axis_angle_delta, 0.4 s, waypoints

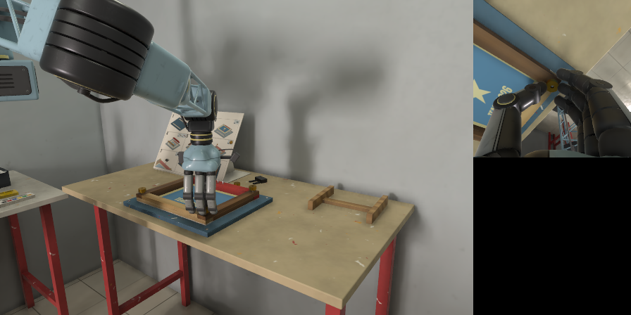R 534 -118 69, -2 -2 -100, -59 -81 3, 19, tips 0 -22 176, 30 16 177, 0 21 178, -30 16 177. Camera 168 -948 433, 48 84 -25, 86 -50 -2

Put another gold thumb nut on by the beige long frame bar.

position: 0.0 0.0 0.0; rotation: 0.03 -0.02 -1.00 4.0; gripper: 0.4; thumb: 0.0 0.3 -0.1; index: 0.0 0.0 0.0; middle: 0.0 -0.4 -0.1; ring: 0.0 0.0 0.0
